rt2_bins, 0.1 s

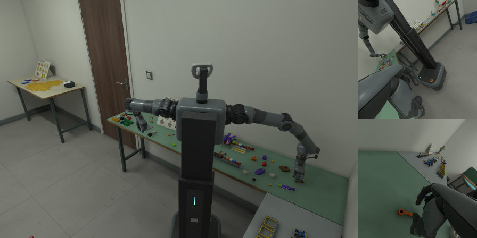R 135 -691 807, -1 0 -100, -94 33 1, 12, tips 17 27 108, 26 66 109, 6 44 75, -13 40 67. L 397 521 924, -2 -2 -100, 59 81 -2, 13, tips 17 -26 108, 26 -67 109, 6 -44 74, -13 -40 67. Base. Camera -1152 -69 1889, 87 15 -46, 17 -99 0

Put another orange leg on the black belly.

0 129 128 124 128 128 130 224 128 128 128 128 128 128 128 128 128 128 128 128 128 128 128 128 128 128 218 128 128 128 128 128 128 128 128 128 128 128 128 128 128 128
